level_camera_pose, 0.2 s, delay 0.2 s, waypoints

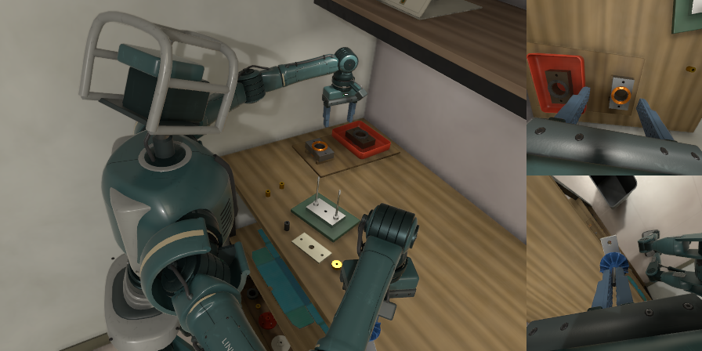R 186 660 450, 0 100 0, -100 0 -7, 7. L 249 754 1246, 0 100 0, -94 0 -34, 76. Base. Camera 930, 0 62 78, 100 -1 0
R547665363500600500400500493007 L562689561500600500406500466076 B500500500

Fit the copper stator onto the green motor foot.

R546665363500600500400500493000 L562688561500600500406500465076 B512485545
